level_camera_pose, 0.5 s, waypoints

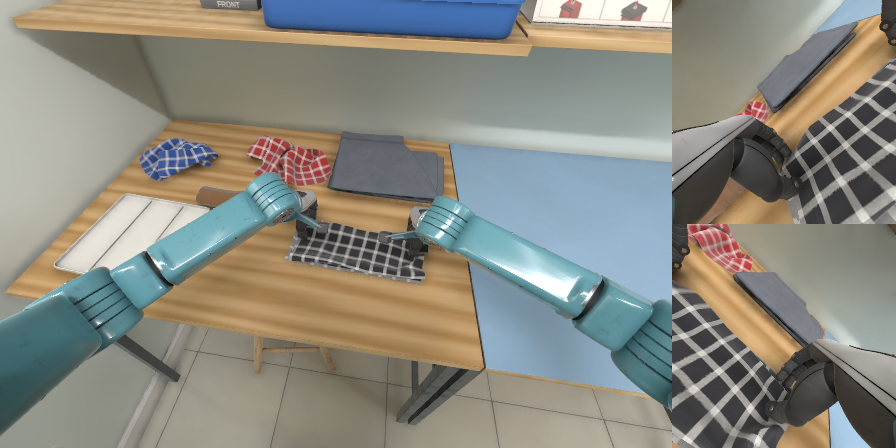R 170 536 409, 0 100 2, 19 -2 98, 32, tips 15 23 124, 21 70 125, 4 71 125. L -68 535 458, 0 100 3, -20 3 -98, 33, tips 15 -23 124, 21 -71 125, 4 -71 125. Base. Head 9 49. Camera 1332, 0 75 66, 100 0 0
R543634352500600502519498598032t500500500i500500500m500500500 L483634365500600503480503402033t500500500i500500500m500500500 B500500500 E500500

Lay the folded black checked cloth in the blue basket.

R543635352500600502519498598016t501514497i500492498m500496499 L483635365500600503480503402017t502487498i500507499m500504499
